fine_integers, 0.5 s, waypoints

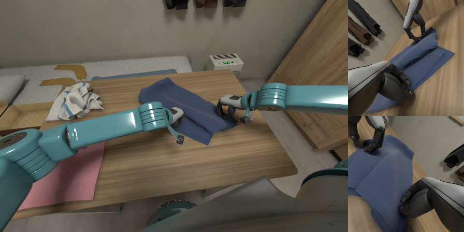R 432 -349 261, 0 0 -100, 98 21 0, 5, tips 16 37 124, 21 56 124, 4 57 124. L 445 -128 262, 0 -1 -100, -67 74 -1, 12, tips 15 -33 124, 21 -60 125, 4 -61 125. Base. Head -20 54. Camera 181 -25 731, 55 -20 -81, -34 -94 0
43204,-34922,26148,-19738,-24386,-22,478,1584,3665,12361,2074,5634,12445,410,5652,12444,44502,-12774,26197,-11347,29272,-106,1201,1538,-3348,12439,2091,-6043,12549,398,-6055,12543,0,0,0,-3505,9414

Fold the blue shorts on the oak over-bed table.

44366,-37193,25955,-19102,-24905,59,656,1481,3492,12443,2053,5683,12530,408,5598,12425,44543,-12754,25991,-11363,29281,-44,1278,1557,-3376,12469,2129,-6087,12523,458,-6101,12518,5,-4,3,-3443,9358
